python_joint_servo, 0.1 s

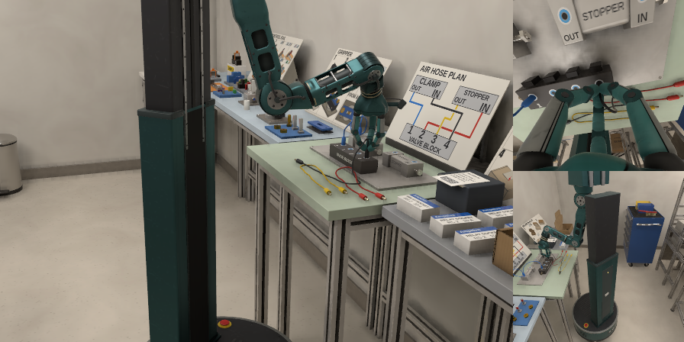R joints -33 8 105 33 -91 128, 362 252 85, 0 -1 -100, 4 -100 1, 2, tips 0 -7 152, 9 5 153, -9 5 154. Torso joints 791. Base. Camera 760 -1366 535, -40 86 -31, 91 43 1
arm.servo_j([-0.576, 0.147, 1.840, 0.573, -1.587, 2.239])
arm.gripper.move(0.002)
arm.move_thumb(0.000, -0.007, 0.152)
arm.move_index(0.009, 0.005, 0.153)
arm.move_middle(-0.009, 0.005, 0.154)
torso.move(0.791)
base.move(0.000, 0.000, 0.000)

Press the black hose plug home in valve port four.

arm.servo_j([-0.573, 0.150, 1.840, 0.576, -1.590, 2.238])
arm.gripper.move(0.000)
arm.move_thumb(0.000, -0.003, 0.150)
arm.move_index(0.000, 0.000, 0.148)
arm.move_middle(0.000, 0.000, 0.149)
